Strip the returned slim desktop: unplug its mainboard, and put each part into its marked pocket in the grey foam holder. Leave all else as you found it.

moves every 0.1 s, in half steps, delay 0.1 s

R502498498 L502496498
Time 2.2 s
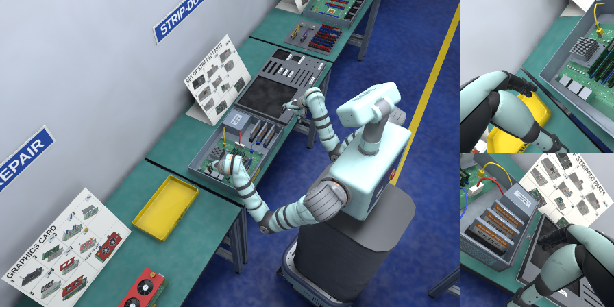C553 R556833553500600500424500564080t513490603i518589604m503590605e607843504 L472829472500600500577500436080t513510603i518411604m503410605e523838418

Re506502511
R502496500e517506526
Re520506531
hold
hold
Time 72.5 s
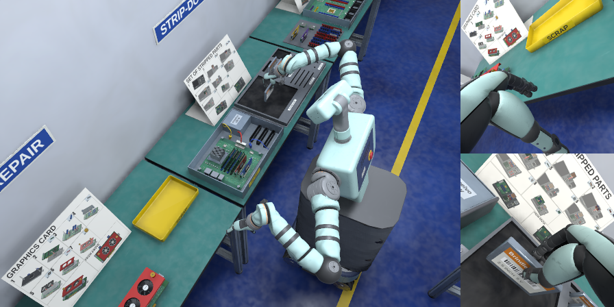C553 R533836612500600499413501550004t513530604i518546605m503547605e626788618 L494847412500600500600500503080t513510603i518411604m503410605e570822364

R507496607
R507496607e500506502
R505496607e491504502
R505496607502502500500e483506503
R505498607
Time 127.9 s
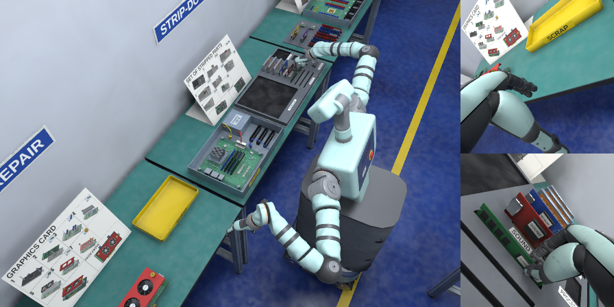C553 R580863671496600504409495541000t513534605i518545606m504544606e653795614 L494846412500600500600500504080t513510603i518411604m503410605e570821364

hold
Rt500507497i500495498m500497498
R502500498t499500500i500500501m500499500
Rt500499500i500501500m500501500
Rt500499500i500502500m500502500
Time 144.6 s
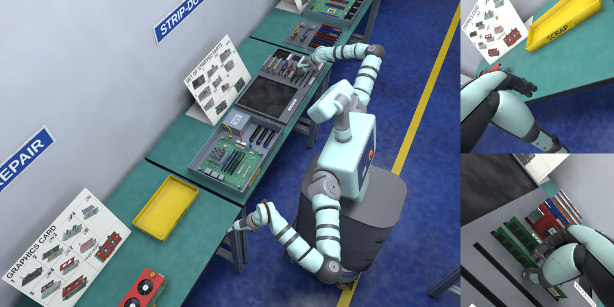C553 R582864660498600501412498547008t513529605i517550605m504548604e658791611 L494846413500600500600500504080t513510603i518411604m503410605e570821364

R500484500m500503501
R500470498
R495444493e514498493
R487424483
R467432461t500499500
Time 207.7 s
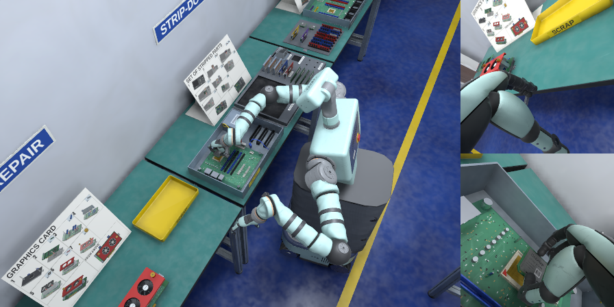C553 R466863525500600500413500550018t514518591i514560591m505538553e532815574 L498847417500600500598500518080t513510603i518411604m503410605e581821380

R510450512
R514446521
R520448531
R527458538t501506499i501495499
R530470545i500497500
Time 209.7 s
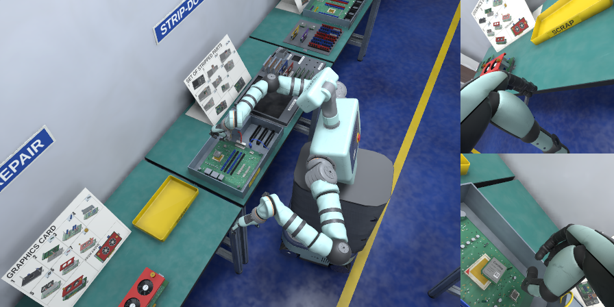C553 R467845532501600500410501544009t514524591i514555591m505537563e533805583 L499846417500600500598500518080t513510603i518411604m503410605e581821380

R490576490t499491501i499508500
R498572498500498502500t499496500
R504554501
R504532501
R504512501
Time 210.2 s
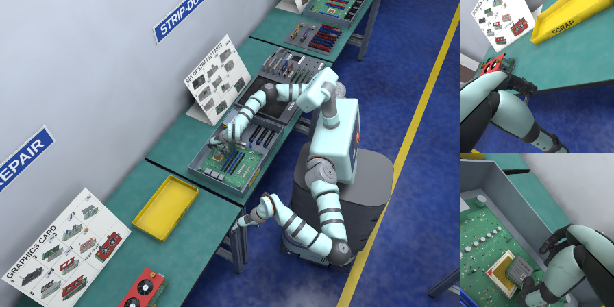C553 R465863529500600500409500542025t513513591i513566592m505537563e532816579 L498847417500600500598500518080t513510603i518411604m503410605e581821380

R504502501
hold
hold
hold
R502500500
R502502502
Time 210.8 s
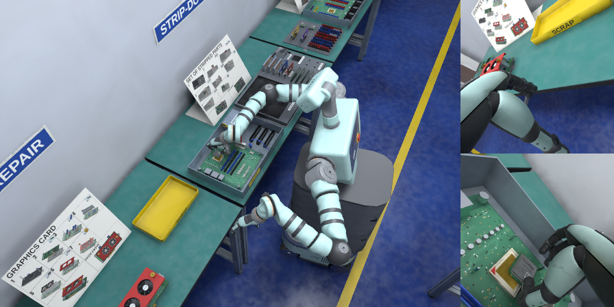C553 R465865529500600500409500542025t513513591i513566592m505537563e532817579 L498847417500600500598500518080t513510603i518411604m503410605e581821380

R504504503502500502500
R504506501
R504508501
R502508500500500502500
R502506500
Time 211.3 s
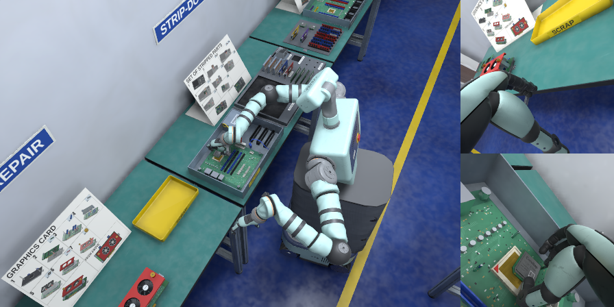C553 R465867529499600501409499542025t513513591i513566592m505537563e532818579 L498847417500600500598500518080t513510603i518411604m503410605e581821380

R504506503
R504508503502500502500
R504508501
R504506501
R502504500
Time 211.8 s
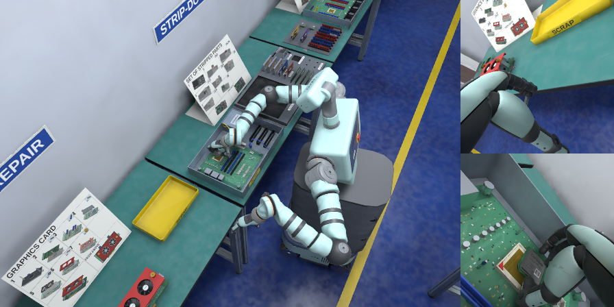C553 R465870529498600501409497542025t513513591i513566592m505537563e533820579 L498847417500600500598500518080t513510603i518411604m503410605e581821380

R502502500500500502500
hold
R504496503
hold
Rt500501500i500498500
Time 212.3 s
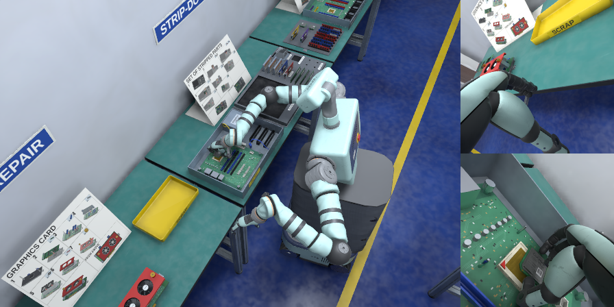C553 R465871529497600501409497542025t513513591i513566592m505537563e533821580 L499847417500600500598500518080t513510603i518411604m503410605e581821380

Rt501505500i501495500
hold
Ri501495500
Rt500499499i500498499
Rt500501499i500496498m500500498
Rm500500497
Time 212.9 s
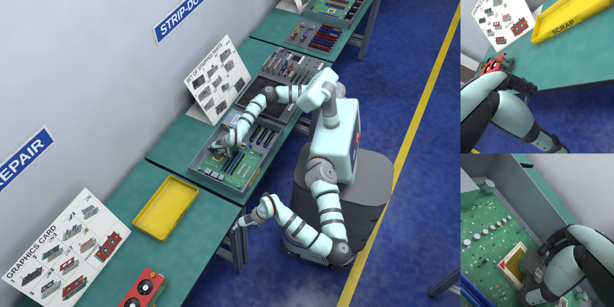C553 R465871529497600501409497542021t514515591i514562592m505537563e533821580 L499847417500600500598500518080t513510603i518411604m503410605e581821380

Rt500504499
Ri501496499m500500497
Rm500500497
hold
Rm500500497
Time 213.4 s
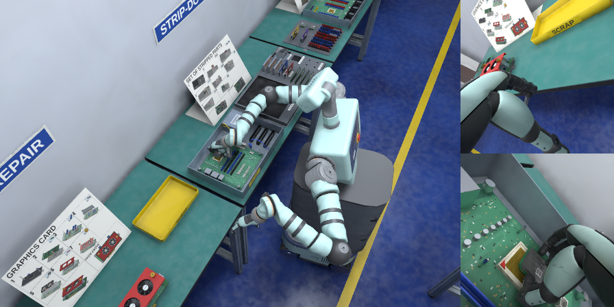C553 R465871529497600501409497542021t514515590i514563591m505537558e533821580 L498847417500600500598500518080t513510603i518411604m503410605e581821380

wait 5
R502496500
R502494500
hold
R504494501
R504492501
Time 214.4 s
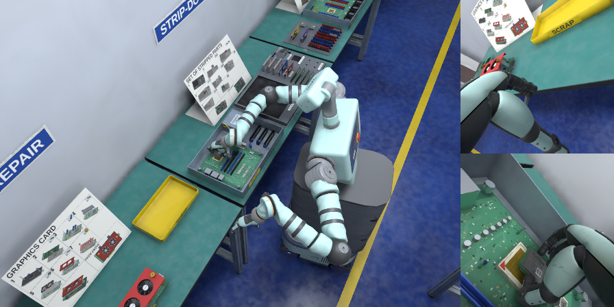C553 R465871529497600501409497542021t514516590i514563591m505537555e533821579 L498847417500600500598500518080t513510603i518411604m503410605e581821380

R502486502
R502482502
R504482501
R504484501
hold
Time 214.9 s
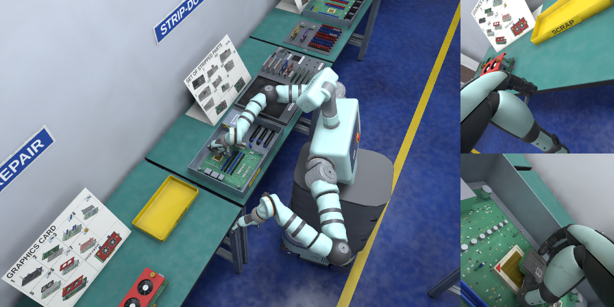C553 R465868529497600501409497542021t514516590i514563591m505537555e533819580 L498847417500600500598500518080t513510603i518411604m503410605e581821380

hold
hold
R502492500
R504488501
R504480503
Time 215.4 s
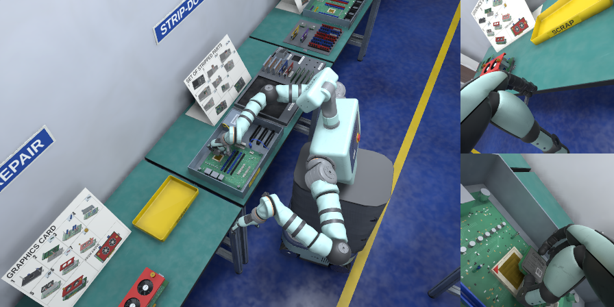C553 R465867529497600501409497542021t514516590i514563591m505537555e533819580 L498847417500600500598500518080t513510603i518411604m503410605e581821380

R504472503
R505462505
R508456510
R513452517
R518450524
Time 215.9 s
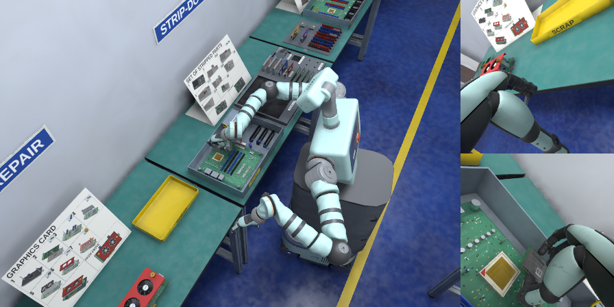C553 R466858531497600501409497542021t514516590i514563591m505537555e533814582 L498847417500600500598500518080t513510603i518411604m503410605e581821380

R526456534
R532464543
R535476548
R537486550500502498500
R536492552
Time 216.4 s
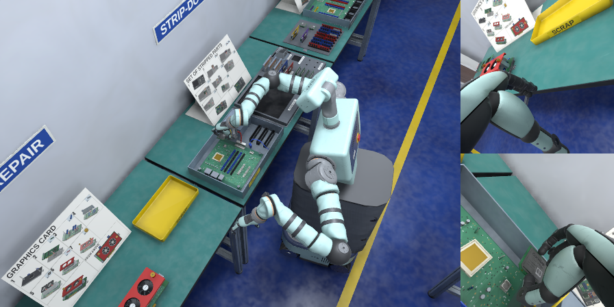C553 R473849541496600501409496542021t514516590i514563591m505537555e536809594 L499847417500600500598500518080t513510603i518411604m503410605e581821380

R536496552
R538498555
R538498553
R536498552500502498500
R536500552
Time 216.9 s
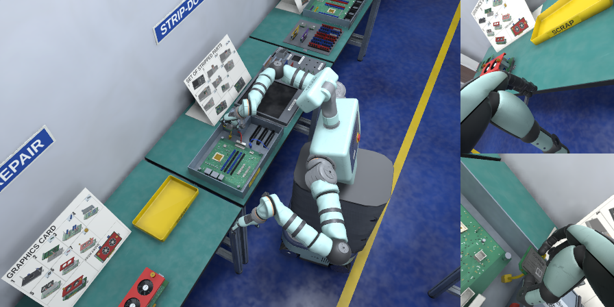C553 R483849555496600501409496542021t514516590i514563591m505537555e543807609 L499847417500600500598500518080t513510603i518411604m503410605e581821380

R538498553
R538496553
R536498552500502500500
R536498552
R536498552
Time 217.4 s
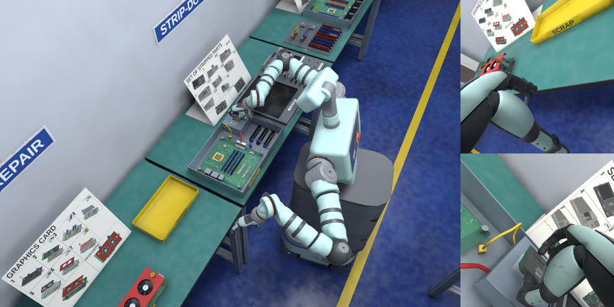C553 R492849570496600501410496544021t514516590i514563591m505537555e554806622 L499847417500600500598500518080t513510603i518411604m503410605e581821380

R536498552
R538498553500502498500
R538496553
R536496552
R536498552
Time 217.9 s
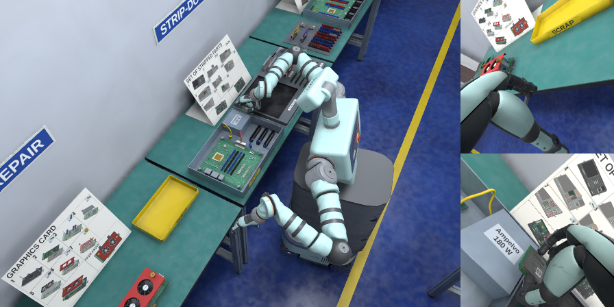C553 R502849584497600501410497544021t514516590i514563591m505537555e568806633 L499847417500600500598500518080t513510603i518411604m503410605e581821380

R536498552
R536498552500502500500
R536496552
R536496552
R537496550
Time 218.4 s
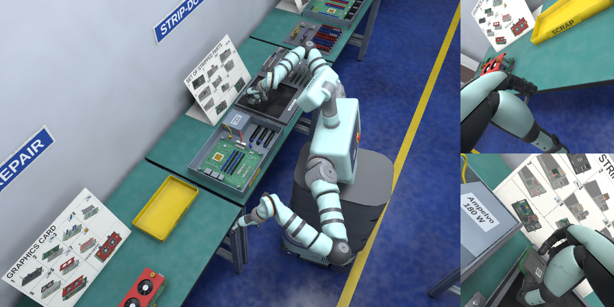C553 R512849599496600501411496545021t514516590i514563591m505537555e585805641 L499846417500600500598500518080t513510603i518411604m503410605e581821380

R537498550500502498500
R537498550
R535498548
R522496531
hold
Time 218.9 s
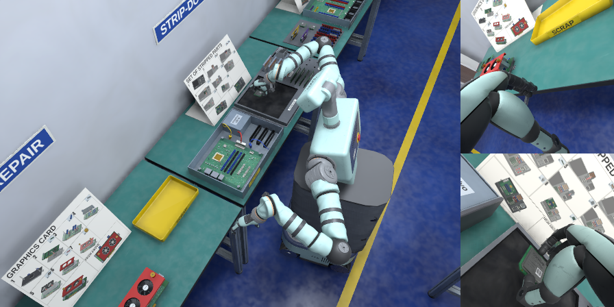C553 R521849612497600501411497546021t514516590i514563591m505537555e603801644 L499846417500600500598500518080t513510603i518411604m503410605e581821380

hold
R500498498
hold
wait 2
R502498498
hold
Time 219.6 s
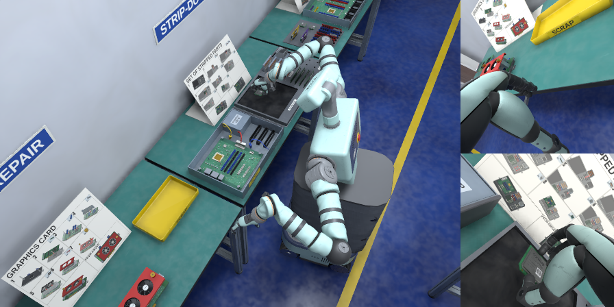C553 R521849612497600501411497546021t514516590i514563591m505537555e605800644 L499846417500600500598500518080t513510603i518411604m503410605e581821380

hold
Rt499502500i500495498
hold
R510496510
R524496531
R535498548
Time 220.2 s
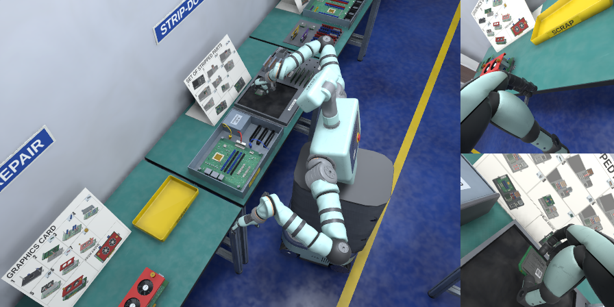C553 R522849614497600501411497546021t513515591i514562591m505537555e606800644 L498847417500600500598500518080t513510603i518411604m503410605e581821380

R538498553500502500500
R538496553
R536496552
R537498550
R537496550502502500500
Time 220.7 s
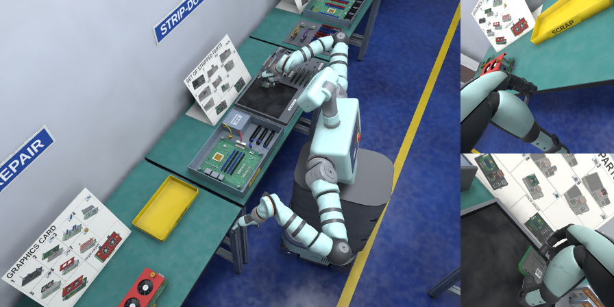C553 R532849628497600501411497546021t513515591i514562591m505537555e623793641 L499846417500600500598500518080t513510603i518411604m503410605e581821380

R536496552
R537496550
R537498550
R536498552500502500500e532490482
R537496550
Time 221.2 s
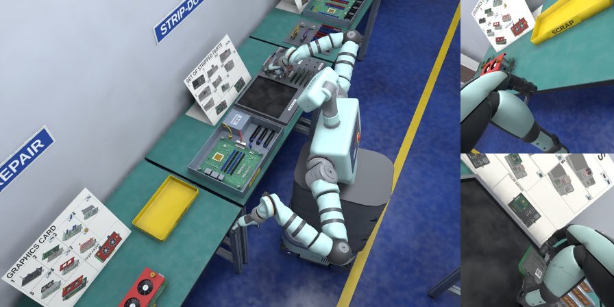C553 R542849643497600502412497547021t513515591i514562591m505537555e634786634 L499846417500600500598500518080t513510603i518411604m503410605e581821380

R537496550
R537496550
R537498550500502500500
R537498550
R537498550
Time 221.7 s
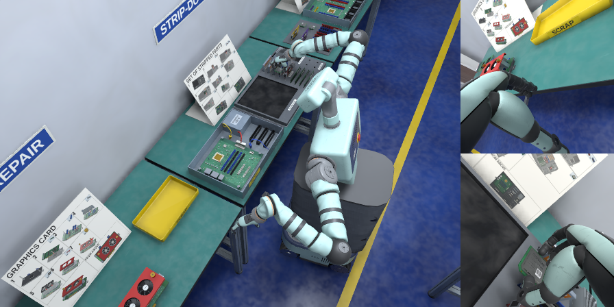C553 R551849657497600501412497548021t513515591i514562591m505537555e641784630 L499846417500600500598500518080t513510603i518411604m503410605e581821380

R537496550
R537496550
R537496550500502500500
R537496550
R537498550
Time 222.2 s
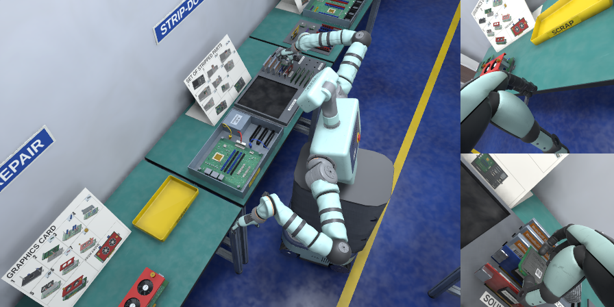C553 R561849671497600501413497549022t513515591i514562591m505537555e645784628 L499846417500600500598500518080t513510603i518411604m503410605e581821380

R537498550
R537496550
R537496550502502498500
R535498550
R535498550500502500500
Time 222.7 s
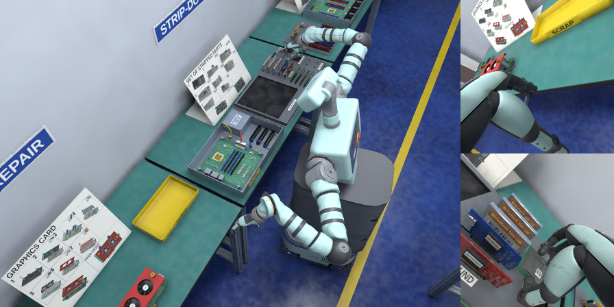C553 R571849686497600502413497549022t513515591i514562591m505537555e646786628 L499846417500600500598500518080t513510603i518411604m503410605e581821380

R535502548
R536510546
R530522541
R526536534
R518542524
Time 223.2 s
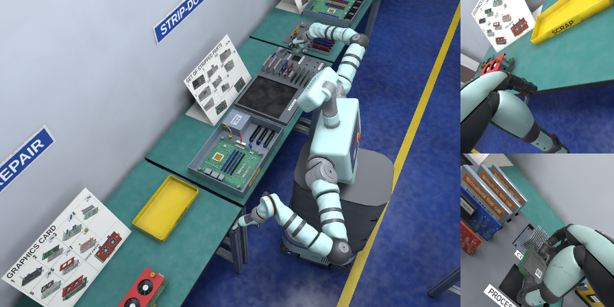C553 R579854698497600501413497550022t513515591i514562591m505537555e644790631 L499846417500600500598500518080t513510603i518411604m503410605e581821380

R511540515
R507534506
R504528501
R502518498
R502510498
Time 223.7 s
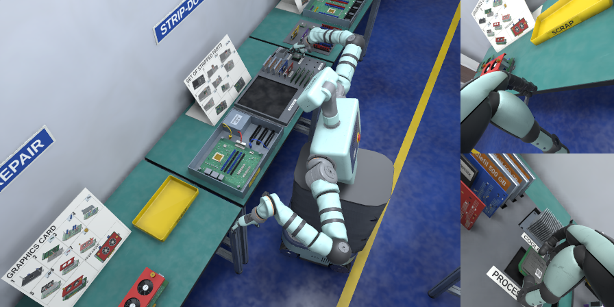C553 R581864701497600501413497550022t513515591i514562591m505537555e640794634 L499846417500600500598500518080t513510603i518411604m503410605e581821380

R502504498
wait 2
R500496498
hold
R500496498
R498496498
hold
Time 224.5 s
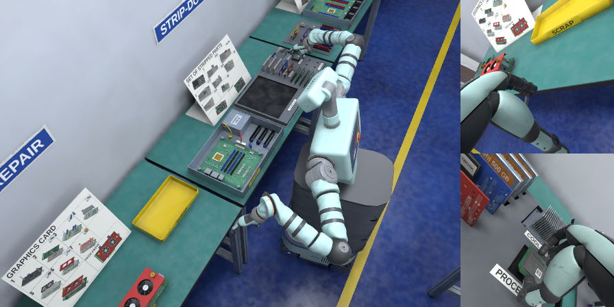C553 R581866701497600502413497550022t513515591i514562591m505537555e640794635 L499846417500600500598500518080t513510603i518411604m503410605e581821380

hold
hold
R502498498t500503499i500496500
R502502498
R502504498
R500506498
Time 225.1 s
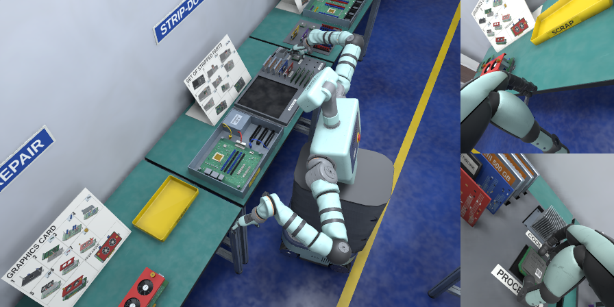C553 R581866701497600502413497550021t513515591i514562592m505537555e640794635 L499846417500600500598500518080t513510603i518411604m503410605e581821380

R500506498
R502506498
R502506498
R500496498
hold
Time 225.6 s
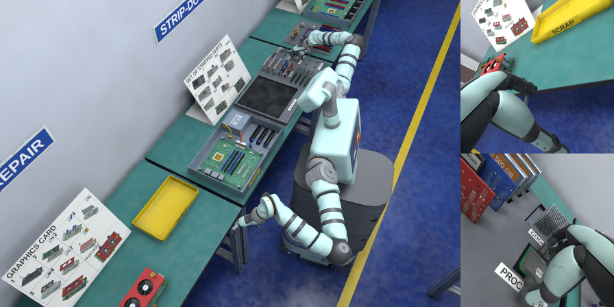C553 R581868701497600502414497550021t513516590i513563592m505537555e639794635 L499846417500600500598500518080t513510603i518411604m503410605e581821380

R502498500
hold
hold
hold
R500496500
Rt500501500i500499500
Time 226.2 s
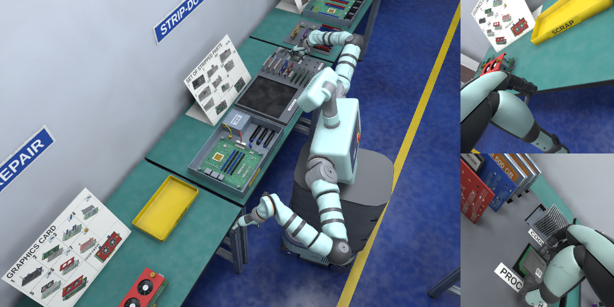C553 R581868701497600502413497550021t513516590i513563592m505537555e639794635 L499846417500600500598500518080t513510603i518411604m503410605e581821380

R502496498t500499500i500501500
Ri500502500
Rt500497500i500502500
R500496498t500498500i500502500m500500502
Rt500499500m500500504
Rm500500504
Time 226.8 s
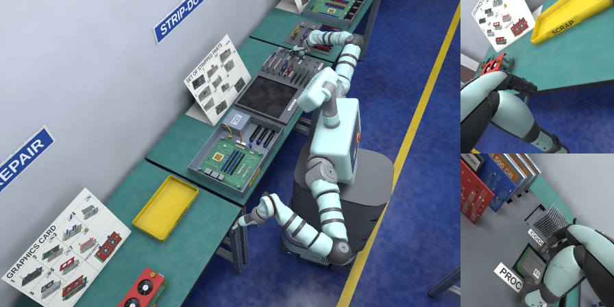C553 R581867701497600502413497550024t513513591i513565592m505537556e639794635 L499846417500600500598500518080t513510603i518411604m503410605e581821380

Ri500500499m500500504
R502488498m500500503
R502480498
R502468498
R500460498m500500501
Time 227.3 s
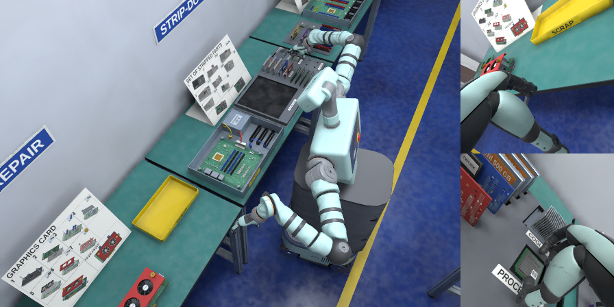C553 R581866701497600502414497550025t513513591i513565591m505537561e640794635 L499846417500600500598500518080t513510603i518411604m503410605e581821380

R500464498
R500476500
R500486500
hold
R502496498
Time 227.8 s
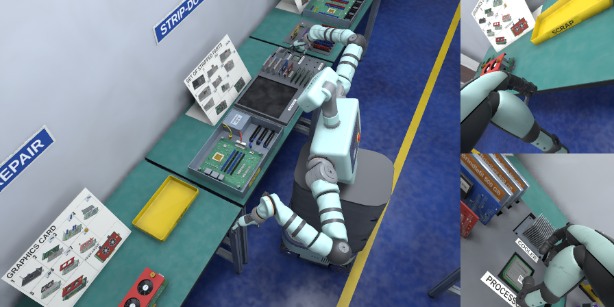C553 R581859701497600502413497550025t513513591i513565591m505537562e641792633 L499846417500600500598500518080t513510603i518411604m503410605e581821380

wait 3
Rt500500501i500501502
Rt501497506i499506508
Rt502489512i499515512
Rt500481512i499519510
Rt500480506i500514505
Rt498488501i501508500
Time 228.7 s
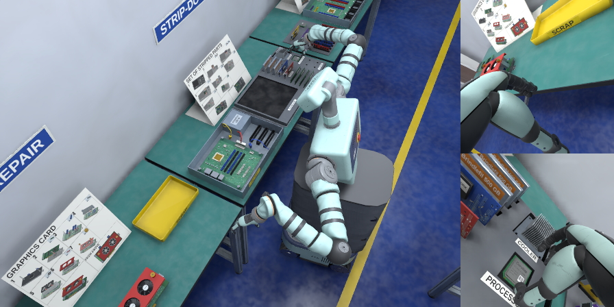C553 R581859701497600502413497550043t515503602i512580603m505537562e642792633 L499846417500600500598500518080t513510603i518411604m503410605e581821380

Rt499494499
hold
hold
hold
Ri500504499
hold
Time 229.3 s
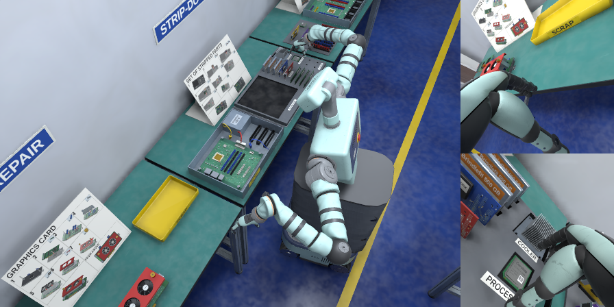C553 R581859701497600502413497550058t513490603i513585605m505537562e642792633 L499846417500600500598500518080t513510603i518411604m503410605e581821380

hold
hold
hold
R500484498t500504501i500498500
R497470495t500507502i500497501
R482452486t500510503i500493502m500500499
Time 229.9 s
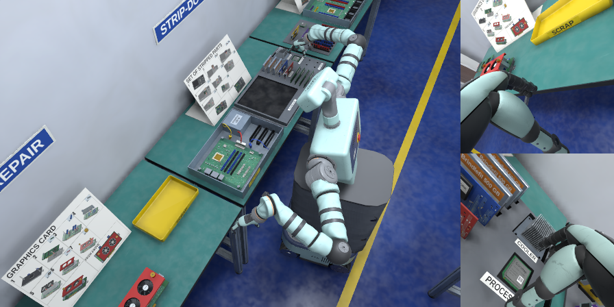C553 R581858701497600502414497550059t513490603i513587604m505537562e642792633 L499846417500600500598500518080t513510603i518411604m503410605e581821380

R462442474t500505500i500498500m500500501
R439458457t500508500i500494500m500500501
R419478445500498500500t500508499i500493499
R410490441t500509499
R408496440t500510500
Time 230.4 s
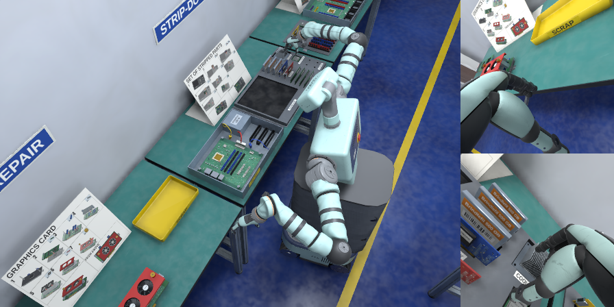C553 R568847692498600502413497550041t513503605i513576607m505537563e641789632 L499846417500600500598500518080t513510603i518411604m503410605e581821380

R410496439498498500500t500510500i500495499m500500499
R412496439t500510500i500489500
R415494438500498502500t500509500i500488500
R416494432t500508500i500488500
R419496428500498502500t499501499i500497499
